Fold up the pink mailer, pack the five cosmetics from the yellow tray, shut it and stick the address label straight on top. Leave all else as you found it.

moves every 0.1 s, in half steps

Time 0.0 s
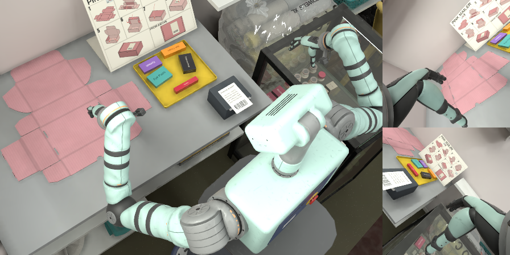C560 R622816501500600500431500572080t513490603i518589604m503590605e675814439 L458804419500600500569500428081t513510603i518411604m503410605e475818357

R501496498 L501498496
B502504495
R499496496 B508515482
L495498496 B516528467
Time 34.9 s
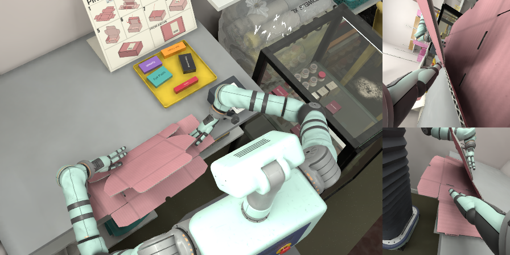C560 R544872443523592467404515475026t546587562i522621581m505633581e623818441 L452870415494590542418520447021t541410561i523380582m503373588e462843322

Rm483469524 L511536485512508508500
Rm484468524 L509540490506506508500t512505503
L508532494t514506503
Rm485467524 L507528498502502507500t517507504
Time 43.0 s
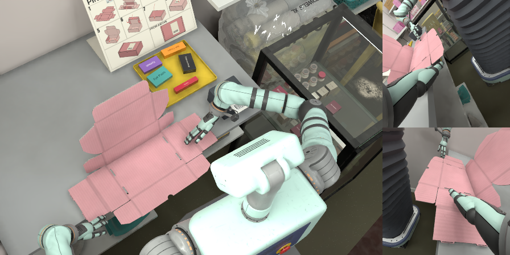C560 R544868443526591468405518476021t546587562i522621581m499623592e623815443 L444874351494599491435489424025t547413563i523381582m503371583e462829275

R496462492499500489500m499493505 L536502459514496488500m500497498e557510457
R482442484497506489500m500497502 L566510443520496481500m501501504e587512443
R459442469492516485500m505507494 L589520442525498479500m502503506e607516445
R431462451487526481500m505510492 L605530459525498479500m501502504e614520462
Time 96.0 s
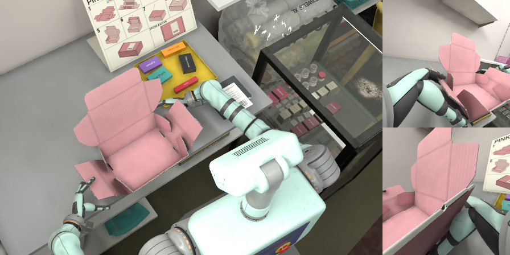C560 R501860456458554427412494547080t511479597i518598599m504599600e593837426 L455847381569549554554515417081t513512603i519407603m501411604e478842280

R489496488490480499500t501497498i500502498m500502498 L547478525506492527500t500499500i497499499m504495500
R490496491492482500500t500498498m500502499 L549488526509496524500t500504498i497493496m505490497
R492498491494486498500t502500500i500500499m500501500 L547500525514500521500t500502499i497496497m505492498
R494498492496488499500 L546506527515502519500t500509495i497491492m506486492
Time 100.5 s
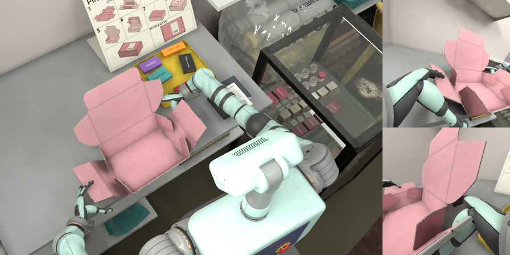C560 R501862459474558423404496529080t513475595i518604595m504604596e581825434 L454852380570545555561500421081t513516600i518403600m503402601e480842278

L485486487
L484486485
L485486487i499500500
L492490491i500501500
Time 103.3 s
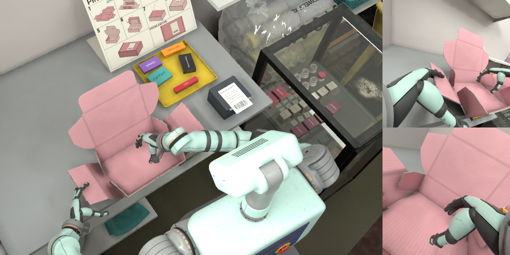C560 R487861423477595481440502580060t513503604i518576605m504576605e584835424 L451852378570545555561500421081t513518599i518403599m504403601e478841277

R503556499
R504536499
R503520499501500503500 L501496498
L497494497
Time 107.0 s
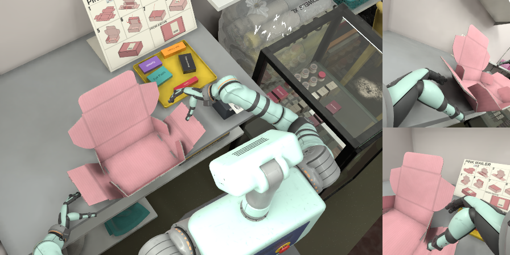C560 R517836457451578460435499576076t512495604i518584605m503583605e619830434 L443859376580533549554493416065t512497607i518421607m504417606e472841283

R540546581498472533500t500496500i500503500m500504500e508518480 Lt500510498i500494498
R513568554502478528500 Lt498519497
R489578522503482518500i500503499m500504500 Lt499509498
R468574494503484509500t500495498i500504498m500505499 L501498498
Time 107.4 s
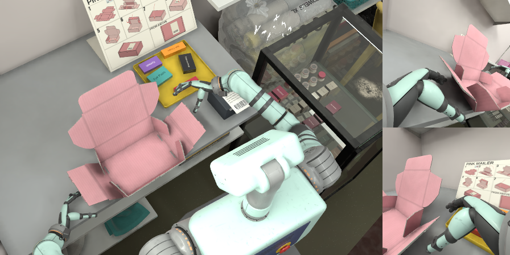C560 R521850470445566449423485563080t512492604i518587605m503587605e616835429 L443859376581533549554492416079t512506605i518415605m504414605e472841283

R458560479503488505500t500496499
R460538473502490501500
R471518478501492498500
R487504488i500501500
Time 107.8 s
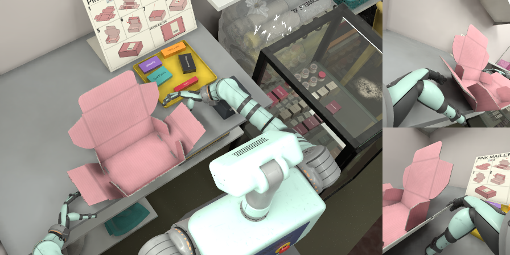C560 R512859465449566445419483556080t512488603i518590603m503591604e607837427 L443859376581533549554492416080t512507604i518415605m504414605e472840283

hold
hold
hold
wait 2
L503498497
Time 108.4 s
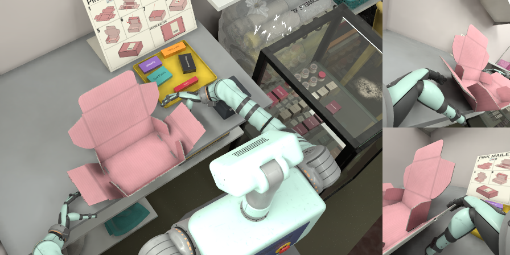C560 R512860464449566445419484556080t512488603i518591603m503591604e607837427 L443859376581533549554492416080t512507604i518415605m504414605e472840283

hold
hold
R494498492497506501500t500499499i500501499m500502499 L504490501502500501500
R485500481493512502500t500493496i500506496m500507496 L507482504504500499500
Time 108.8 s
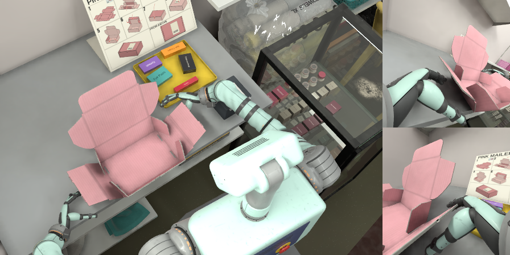C560 R511860463447565445421484559080t512488602i518591603m503592604e607838426 L444858376581533549554493416080t512507604i518415605m504414605e472841283

R478502470489518501500t500494496 L511478505506498500500
R475502467489518501500t500498498i500503499m500502499 L512474508508498502500t500502500i500498500m500498501
R477500472489506501500t500497498i500504498m500503498 L515470511506500506500
R479500481487492500500 L519470512504500514500
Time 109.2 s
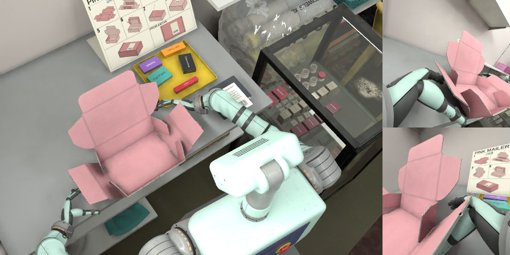C560 R506860458442561446426489566080t512483599i518596600m503596601e607841423 L446854378580533551555498416081t512509604i518413605m504412605e473841282

R481498488487484500500 L523470513502500520500
R485496489487478500500t500497498i500503498m500503498 L527470515504500522500t501503499i500497499m500497499
R488496490489478501500t500497498 L533472516505500525500t500507497i500493496m500494497e520512504
R490496491489480501500t500497498i500503498m500503498 L538476518506500527500t500503499i500495498m500497499e525516508
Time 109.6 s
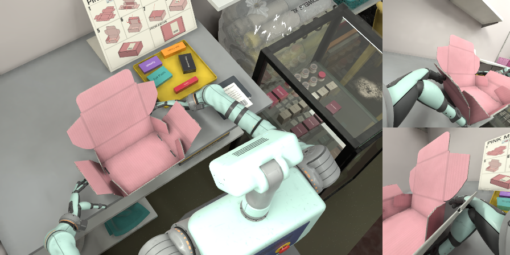C560 R502860455452554431416495554080t513479597i518600598m503600598e600838426 L452848382572546552554511417081t513513602i517410604m504409604e476842282

R490496491490482499500t500496498m500503498 L542480519510502530500t500506497i501491494m500494497
R488498490490482499500 L544484520512502529500t500509495i501484488m500490494
R490498491492486500500t500498499i500501499 L543492522511502524500t502511494i501485486m500490493
R492498491494488498500t500501500i500499500m500500501 L543502522512504521500t500503499i501496496m500502501
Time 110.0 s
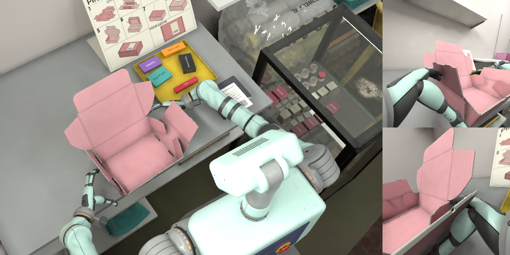C560 R499860452462549422410499543080t513476595i518602596m503603597e592834429 L461846387562556556549528417081t513522598i518396593m504399598e483846283

R494496492496490499500i500499500m500499501 L544508520513504519500t500501500i501498498m500500501
R496494492497492501500t500504502i500496502 L540510519514502517500t500503497i501496496m500496497
R498496493498494499500t500510505i500493504m500496501 L536514518511498512500t500508494i501492493m500490493
Rt501513506i500490505m500495501 L531518516510494509500t498507494i501492494e554518521
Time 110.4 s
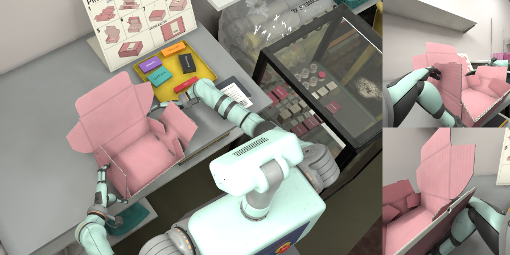C560 R498860451466547418408500539080t512481598i517598598m503600598e588832430 L469850391555557561546541421081t513526595i518391589m503396596e493850287

R501496496501496498500t501510504i501493503m500497501 L525516514508496507500t500504496i500499501m500494495e548514519
R501496496t501504502i501497502 L520510510505498506500i499503504m500496497
Rt501499499i501500500 L513504506501498503500i499504505
Rt501496499i501501500m500501500
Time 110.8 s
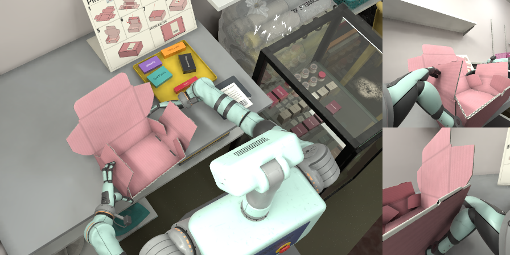C560 R498860451468547418407501537080t512486600i517595600m503598599e588831430 L472852393552556565546545424081t513528592i518392591m503391592e501852290

Rm500500501 Lt500498501i499500500
Rt501497499 Lt500494504i500502501m500502501
Lt500494504m500503501
Rm500499501 Lt500496503m500502501
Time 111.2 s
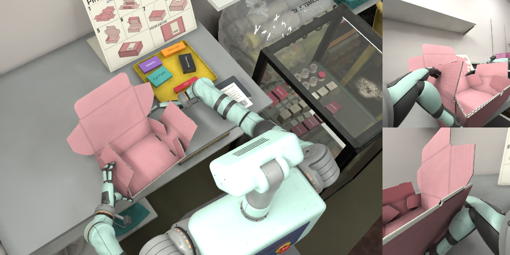C560 R498860451468547418407501537080t512483599i517596600m503599600e588831430 L472852393552556565546545424081t512525594i518392591m503392592e501852290

hold
Rt501499500 L497498495
L488498486
Rt501498499i500505497m500504497 L478498476t500498501m500501501
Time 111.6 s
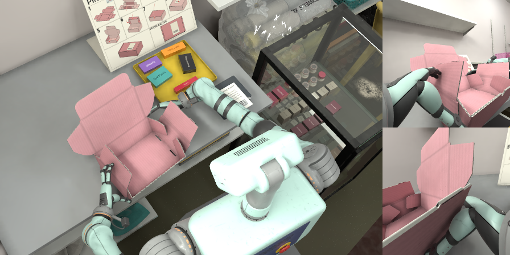C560 R498860451468547418407501537080t512482599i518596600m503598600e588831430 L470852391552556564546545424081t513524595i518393592m503393593e500852289

Rt501496497 L470498470t500504497m500500501
Rt499496498i500504498m500502499 L463502463
R504498501t498495497i500502499m500501499 L461506463i500501501e484492485
Rt500496497m500501500 L461512463
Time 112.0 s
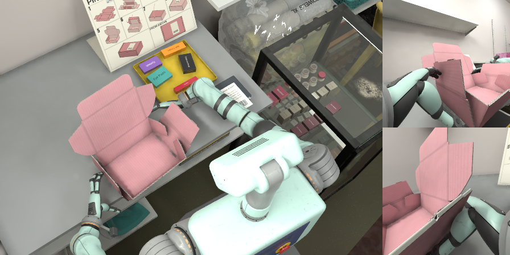C560 R499860451468547418407501537080t511477596i518601597m503601598e588831431 L461853384552556564546545424081t513527593i518394592m503393594e496849284

R506498502t502498498 L463518463
R506498502t502500500 L465522464
R506498502 L467528465
L481526467506494495500t500498501m500502500
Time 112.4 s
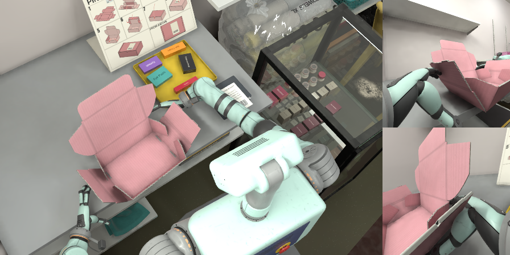C560 R499860452468547418407501537080t513477596i518601597m503602598e588831431 L453859376552555565547545424081t513528592i518394593m503393594e494848281

L503520470517484486500t500489506i499507504m500505502
L520510475525478480500t500498502i500501501m500502501
R504498499 L533504481527474479500t500488506i500508504m500505502e582502500
L528498490522478482500t500505498i500498500m500499501e558496495
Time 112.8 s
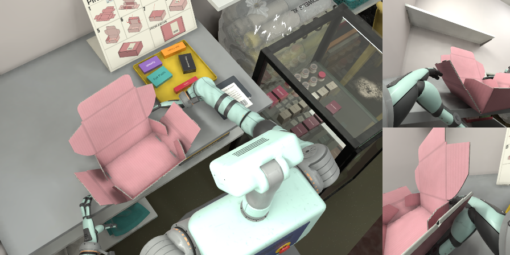C560 R499861452468547418407501537080t513477596i518601597m503602598e588831431 L457861372547537580563549440081t513522596i518398595m503396595e509849282

L514498496t500497502i500504502m500502501e526498498
Lt501488505i500510504m500505502e504500499
L500498500500500500500t500504498i500498499m500499500
Lt500507496i500494497
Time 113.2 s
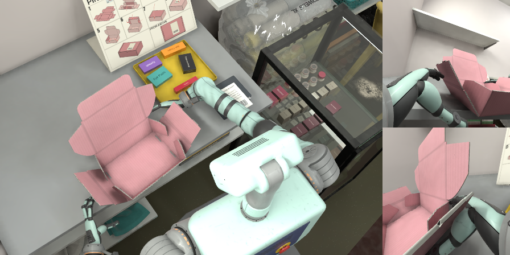C560 R499861452468547418407501537080t513477596i518601597m503602598e588831431 L458861371545532584568549445081t513515600i518404599m503400597e512849281

hold
R503496499
hold
R501496498 Lt500501499
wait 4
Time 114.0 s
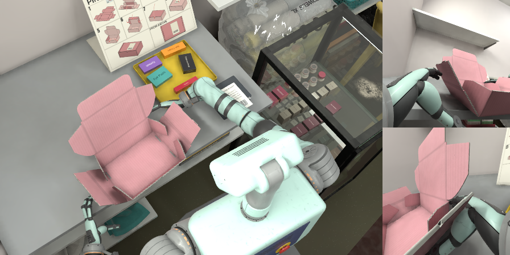C560 R499860452468547418407501537080t513477596i518601597m503602598e588831431 L458861371545532584568549445081t513526594i518396594m503395596e512849281

Rt500501500 Le488494486
L503498499e477488474
Le480488477
hold
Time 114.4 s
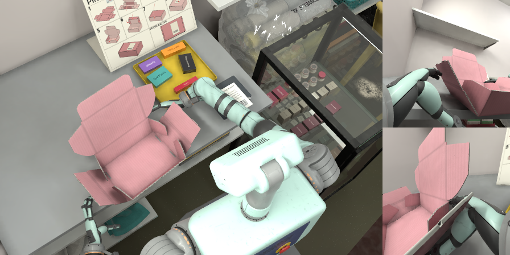C560 R499860452468547418407501537080t512478596i518601597m503602598e588831431 L458861371545532584568549445081t513526594i518396594m503395596e509847277

R503496499t501499500
hold
hold
hold
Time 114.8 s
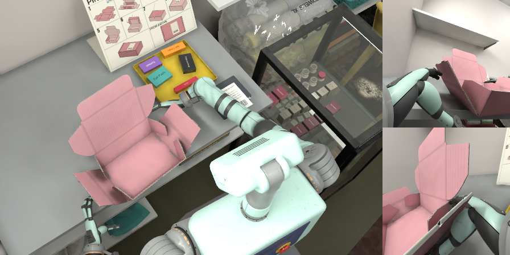C560 R499860452468547418407501537080t513477596i518601597m503602598e588831431 L458861371545532584568549445081t513526594i518396594m503395596e508847277

R499496497t500502501i500499501m500499501 L504492508497498495500t500502498i500498498m500497498
R497496497t500507503i500495502m500497501 L507486517495494490500t500503497i500497497m500496497
R495494496t500514506i500491504m500494502 L512480523493492487500
R493494496500498500500t501500500i500501500m500499500 L515478526493492487500
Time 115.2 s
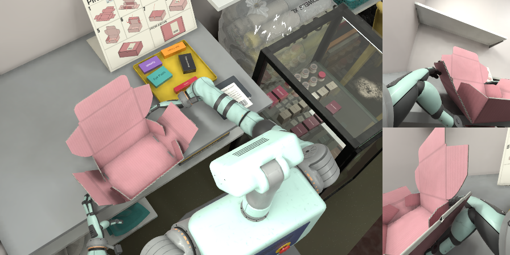C560 R498860451468547418407501537080t513484599i517595600m503598599e587830431 L460859376543532584573542446081t513528591i518393592m503392593e508846276

R493494496i500503499 L519476527
R493494496t501490495i500506496m500504498 L523474526500498500500t500501500i500499500m500500499
R495494494501498498500t500492496i500503498 L528476523501500503500
R495494494501496498500t500494497 L528478523503500503500
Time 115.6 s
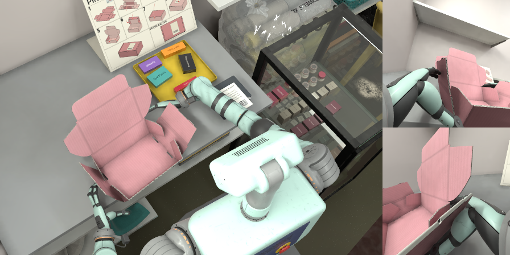C560 R497859451470547417406502535080t513475595i517601597m503602598e585829431 L465854381542532585575541447081t513529591i517392591m503392593e508846276

R495496494499496497500 L528480523
R496496492497496497500t500500499 L530482524i501500500
R496494492498494499500t500505502i500497501m500499500 L528486523
R496496492498494499500t500512506i500492504m500496502 L527490521
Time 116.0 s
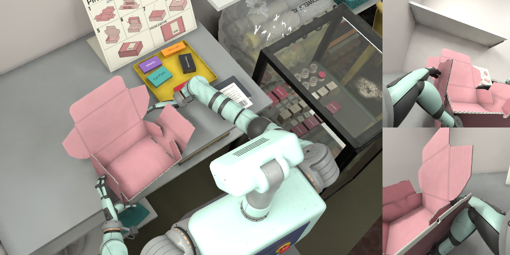C560 R495859449474546415405504531080t513476595i517600597m503602597e583827431 L471851387542532585575541448081t513529591i518392591m503392592e509846277

R495496494499496497500t500520509i500486505m500493502 L524492518501500503500
R497496495t501526509i500483506m500490503 L519492514
R499496496500498500500t501518506i500489504m500494502 L510494507
Rt501507502i500496502
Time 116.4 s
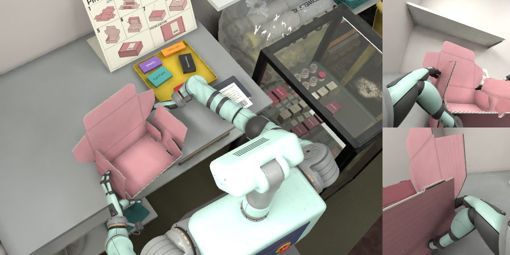C560 R495859449476546414405505530079t513498604i517586603m503593601e581826432 L474850390541531585574542448081t513530591i518391591m503392592e510847278

Rt500499500i500496503m500495504 L503498499t500500499
Ri500498502m500496504
Ri500498502m500495504
Rt501498500 Li501501500
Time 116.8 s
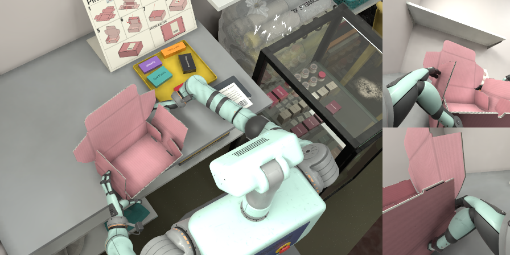C560 R495859449476546414405505530079t512495604i517585605m503588605e580826432 L474850390542531585574542448081t513530590i518391591m503392592e511847278

Rt501501501i501498501m500496501 Li500502501m500501501
Rt501501501 L503498499498500499500t500498502
R501498498500498500500t501505502i500496501m500494500 L503500499t500495504i500504503
R501498498500494500500t501503501i500496500 L503502499498500499500
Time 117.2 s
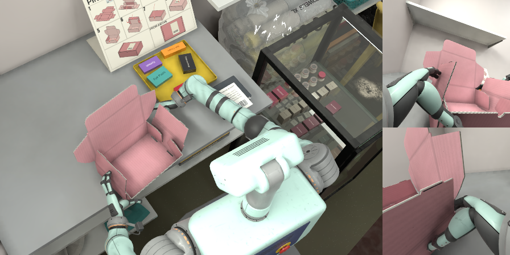C560 R495859449477545414404505528076t512495605i518584606m503583605e580826432 L474851389541532585575542448081t512528592i518393592m503393593e510847278

R501498496501494498500m500497500 L503502497496498499500m500501500
R499496496501494498500t501501500i500498500m500501500 L501500496i500503502
Rt501499500i500502500m500503500 L499500497t500498502m500501501
R501496498502496501500t501497499i500504500m500504500 L496498501503498503500e497502503
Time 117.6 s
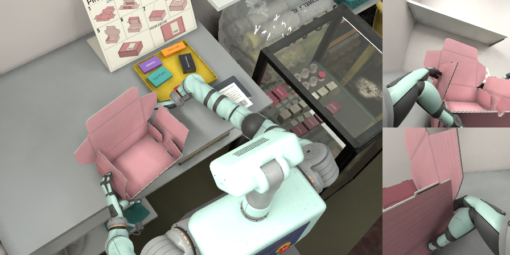C560 R495859448480546413403505525076t512494605i517583605m503584605e577823432 L473851389541533585575541448081t512525594i518395593m503394594e510847277

Rt501499500i500503500m500502500 L493496502506496506500t500498501m500501501e500504506
R503496497503498499500t501499500m500502500 L491496501508496507500t500498501i500503502m500502501e504504508
R505496497504500499500t501499500 L494496500506498506500e503504509
R505496497 L496496501505500506500e495502503
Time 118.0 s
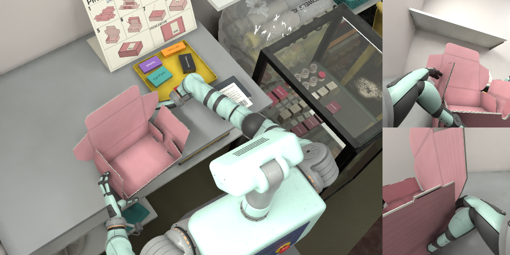C560 R495859448482548414403505524080t512492604i517586605m503586605e577823433 L471851390537530588574547452081t512523595i518397595m503395595e511847279

R506496495502500501500t502500500 Lt500499501e484500497
R506496495503500499500t501505502i500497501m500499500 L498496499499502502500t500499501m500501501
Rt501508502i500495501m500497500 L497494501t500499501i500501501
R504496495t501508502 L497496501501502503500t500498501i500502501m500501501
